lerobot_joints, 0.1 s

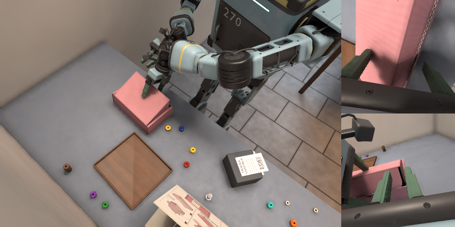R joints -9 34 -28 128 -46 -37 69, 393 -206 146, 98 13 -17, 12 -99 -3, 25. L joints 95 -9 -118 82 65 -69 20, 441 -87 97, 42 6 -91, -90 -14 -42, 97. Torso joints 517. Base. Camera 818 424 976, -37 -37 -86, -79 60 8
{"right_j1.pos": -8.8, "right_j2.pos": 34.1, "right_j3.pos": -28.2, "right_j4.pos": 128.2, "right_j5.pos": -46.0, "right_j6.pos": -36.8, "right_j7.pos": 68.9, "right_grip.pos": 23, "left_j1.pos": 94.5, "left_j2.pos": -8.8, "left_j3.pos": -117.6, "left_j4.pos": 81.5, "left_j5.pos": 64.6, "left_j6.pos": -69.0, "left_j7.pos": 20.4, "left_grip.pos": 88, "t1.pos": 516.5, "forward.pos": 0.0, "left.pos": 0.0, "turn_left.pos": 0.0}

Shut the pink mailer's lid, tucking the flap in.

{"right_j1.pos": -8.8, "right_j2.pos": 34.1, "right_j3.pos": -28.2, "right_j4.pos": 128.2, "right_j5.pos": -46.0, "right_j6.pos": -36.8, "right_j7.pos": 68.9, "right_grip.pos": 23, "left_j1.pos": 93.4, "left_j2.pos": -9.6, "left_j3.pos": -118.6, "left_j4.pos": 81.8, "left_j5.pos": 63.1, "left_j6.pos": -69.3, "left_j7.pos": 22.3, "left_grip.pos": 88, "t1.pos": 516.5, "forward.pos": 0.0, "left.pos": 0.1, "turn_left.pos": 0.0}
